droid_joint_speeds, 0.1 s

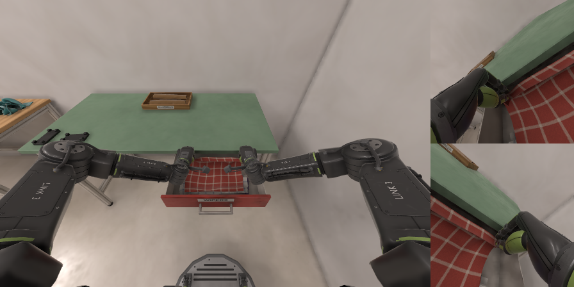R joints 80 31 -124 97 -2 -63 120, 579 -136 839, 44 0 -90, 90 -1 44, 0, tips 15 36 125, 22 50 125, 4 49 126, -13 47 121, -28 49 110. L joints 79 30 -121 97 -1 -64 117, 576 121 837, 43 0 -90, -90 0 -43, 0, tips 16 -41 125, 23 -53 126, 4 -48 125, -13 -47 122, -28 -49 109. Torso joints 447. Base. Head 0 45. Camera 106 0 1418, 70 0 -71, 0 -100 0

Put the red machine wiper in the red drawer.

[0.01, 0.01, 0.00, 0.03, 0.09, 0.03, -0.04, 1.00, 0.000, 0.000, 0.000, 0.000, 0.000, 0.000, 0.000, 0.000, 0.000, 0.000, 0.000, 0.000, 0.000, 0.000, 0.000, -0.01, 0.01, 0.00, 0.03, 0.03, 0.00, -0.01, 1.00, 0.000, 0.000, 0.000, 0.000, 0.000, 0.000, 0.000, 0.000, 0.000, 0.000, 0.000, 0.000, 0.000, 0.000, 0.000, 0.000, 0.000, 0.000, 0.00, 0.00, 0.00]
